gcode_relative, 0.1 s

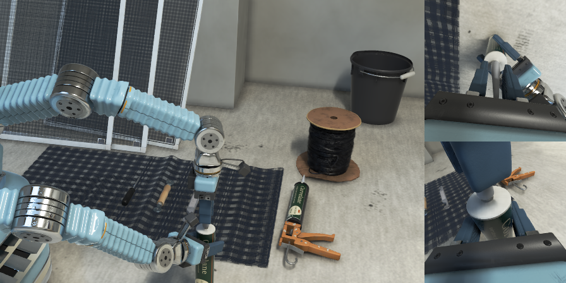R 674 194 164, 44 83 -35, 88 -47 0, 53. L 667 179 257, 0 0 -100, 3 -100 0, 28. Camera 892 -1089 1119, -15 88 -45, 98 18 3

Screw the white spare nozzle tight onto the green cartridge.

T1 G91 G1 X0.0 Y0.0 Z0.0 A0.0 B0.0 C0.0 S49.2
T2 G91 G1 X-0.5 Y-0.4 Z0.1 A0.3 B-0.4 C0.1 S24.0
